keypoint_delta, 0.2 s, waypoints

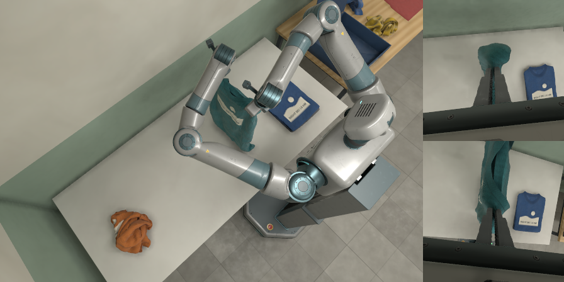R 171 1037 544, -8 94 34, 73 -18 66, 7. L 19 1038 711, -8 94 34, 73 -17 66, 6. Base. Camera 2425, -1 94 35, 100 1 0

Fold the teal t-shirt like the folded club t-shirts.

R473534481504501493504502493 L473534482509501495503503489 B500500500
